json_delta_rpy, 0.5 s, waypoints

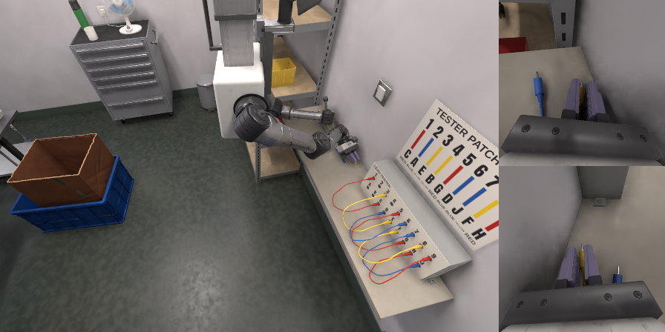R 596 -41 23, 44 -76 -47, -86 -50 0, 11. L 517 371 22, 15 87 -47, 99 -17 0, 11. Base. Camera 40 -875 1004, -1 64 -77, 100 -1 -3

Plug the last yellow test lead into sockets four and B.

{"right": {"position": {"x": -9.4, "y": -10.1, "z": 62.2}, "rotation": {"roll": 0.1, "pitch": 0.0, "yaw": 5.7}, "grip": 0.00}, "left": {"position": {"x": -3.9, "y": -23.6, "z": 62.8}, "rotation": {"roll": -0.3, "pitch": 0.0, "yaw": -7.2}, "grip": 0.00}}
